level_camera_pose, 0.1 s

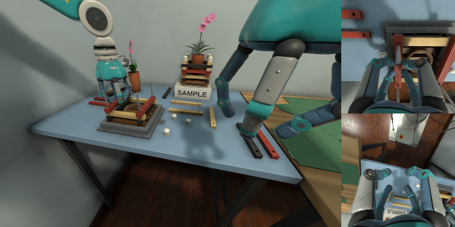R 106 82 117, 0 100 1, -73 -1 68, 44, tips 0 -28 123, 28 0 123, 0 29 123, -28 0 123. L -180 175 358, -1 100 0, 84 1 54, 20, tips 0 17 122, 17 0 121, 0 -17 122, -17 0 122. Base. Head 12 33. Camera 246, 0 54 84, 100 0 0
R526521279500600501427499568044t500500500i500500500m500500500r500500500 L455544339499600500584501554020t500500500i500500500m500500500r500500500 B500500500 E500500

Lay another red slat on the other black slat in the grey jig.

Ri501500500 L455544340499600500584501554007t500499499i498500499m500502499r502500499 E499500
